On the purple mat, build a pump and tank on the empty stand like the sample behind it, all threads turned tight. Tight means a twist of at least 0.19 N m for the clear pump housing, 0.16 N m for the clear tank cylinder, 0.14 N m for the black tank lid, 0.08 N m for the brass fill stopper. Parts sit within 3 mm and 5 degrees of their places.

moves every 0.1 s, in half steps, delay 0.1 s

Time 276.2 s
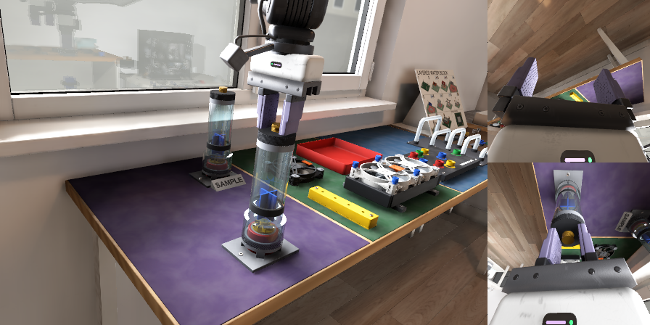C521 R520537379499600500411499545030e507477459 L593524296500600500401500511094e610473376

R500500500499380498500
R502500499500380500500
R501500498500380500500
R499500498501380498500
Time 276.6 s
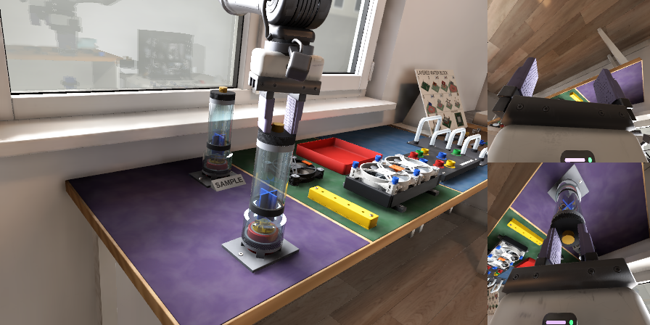C521 R520537379499600499409499460030e483476451 L593524296500600500401500511094e610473376

R500500500501380498500
R500498500500382500500
R502498499500380500500
R499500498500380500500
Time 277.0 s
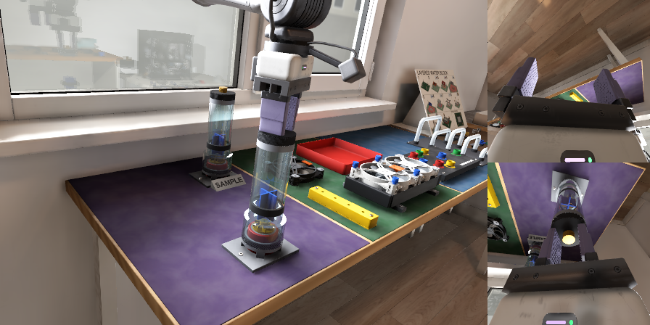C521 R520537379499600500472499404030e466472438 L593524296500600500401500511094e610473376

R499500498500380500500
R500500500501382498500
R500500500501380498500
R500500500500380500500
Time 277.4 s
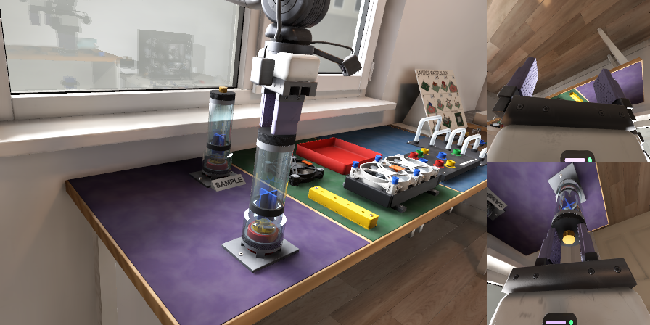C521 R520537379500600500556500417030e455467423 L593524296500600500401500511094e610473376

R500500500500380500500e475478445
R502500499500380500500
R500500500500380500500
R500498500500380500500
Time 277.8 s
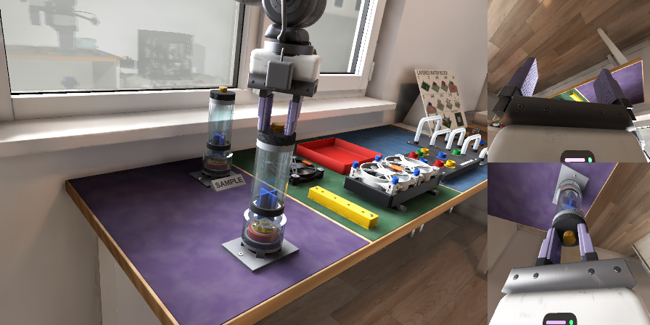C521 R520537379500600500600500491030e450462411 L593524296500600500401500511094e610474376

R500498500502382499500
R500500500502382499500
R499500498500382500470
R500500500500410500500
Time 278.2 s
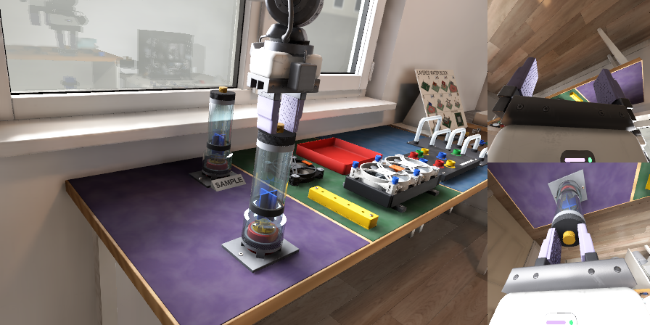C521 R519537379500600500571500570030e448456398 L593524296500600500401500511094e610474376

R502500499500456500500
hold
R500500500
hold
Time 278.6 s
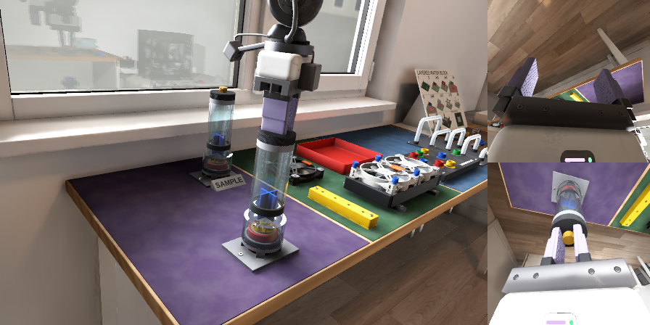C521 R520537379500600500547500588017e448455396 L593524296500600500401500511094e610474376

hold
R500500500500530500500e499508521
R500500500500572500500
R500500500500602500500
R500500500500610500500
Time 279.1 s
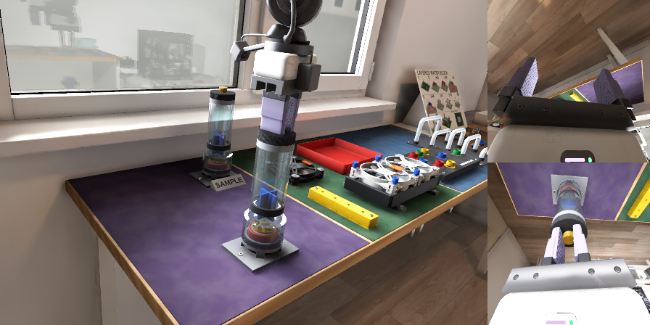C521 R520537379500600500574500568017e449458402 L593524296500600500401500511094e610473376

R500500500500614500500
R500500500500612500500
R499500498500612500500e516524560
R499500498500612500500
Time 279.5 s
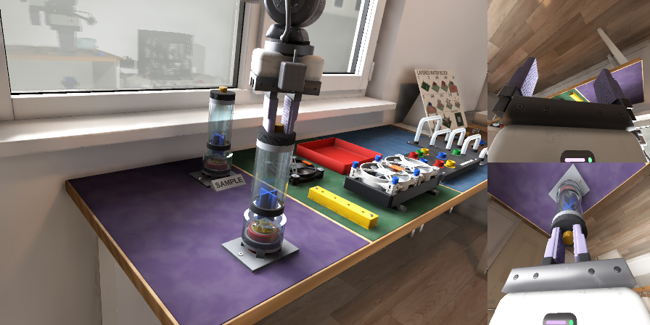C521 R520537379500600500600500493017e451463414 L593524296500600500401500511094e610473376

R499500498500612500500
R499500498500612500500
R498500499498612501500
R498500499498612501500
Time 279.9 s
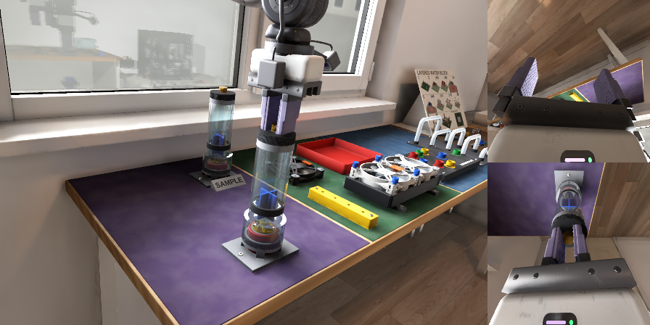C521 R520537379500600500563500422017e457468426 L594524296500600500401500511094e610473376

R498500499500612500500e542524563
R498500501500612500500
R498500501499612502500
R498500501501612502500
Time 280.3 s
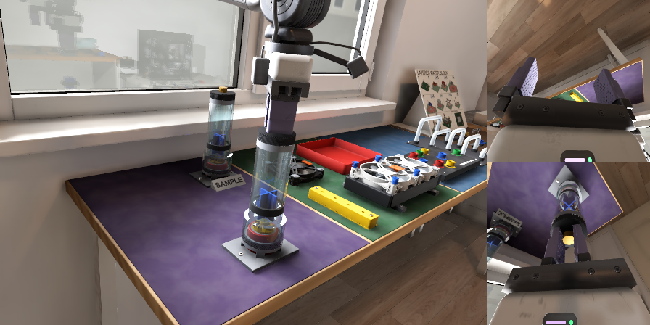C521 R520537379500600500486500401017e467472439 L594524296500600500401500511094e610473376

R498500501500612500500
R498500501500612500500
R498500501501612502500
R498500501501612502500e597512550
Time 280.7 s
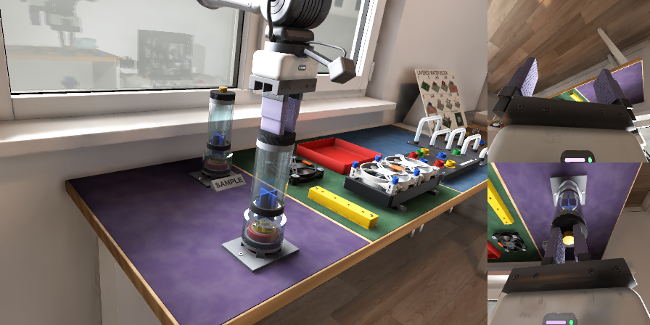C521 R520537379500600500418500443017e482476450 L594524296500600500401500511094e610473376

R498500501500604500500
R498500501500592500500
R499500502501578502500
R500500500501570502500
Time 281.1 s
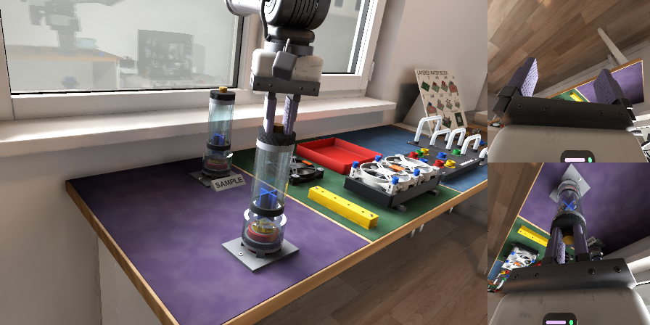C521 R520538380500600500401500511018e500477458 L594524296500600500401500511094e610473376

R499500498500560500500
R498500499500550500500
R498500499500540500500
R498500499500532500500
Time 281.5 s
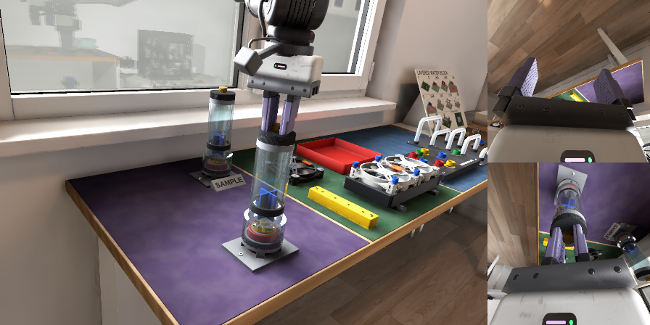C521 R520538379500600500413500549018e511477459 L594524296500600500401500511094e610473376

R498500501499522502500
R500500500499514502500
R500500500500508500500
hold
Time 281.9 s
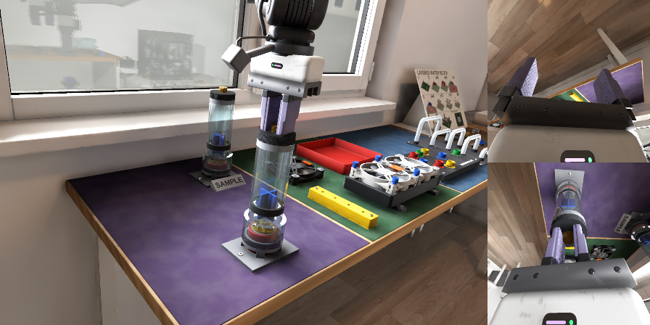C521 R520538379500600500422500562017e515476459 L593524296500600500401500511094e610473376

hold
R498500501500518500500
R498500501500534500500
R500500500501540502500
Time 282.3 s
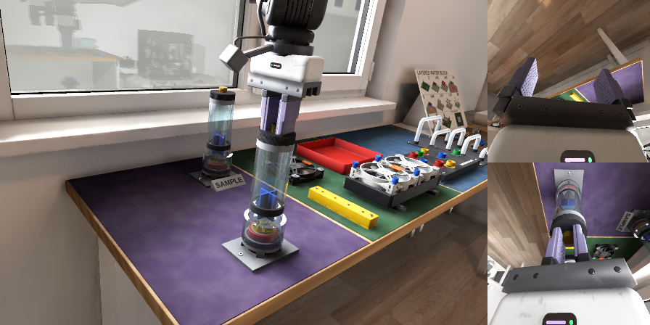C521 R520538379500600500428500569017e518476459 L593524296500600500401500511094e610473376

R498500501501536502500
R500500500500532500500
R501500502500528500500
R501500502500522500500
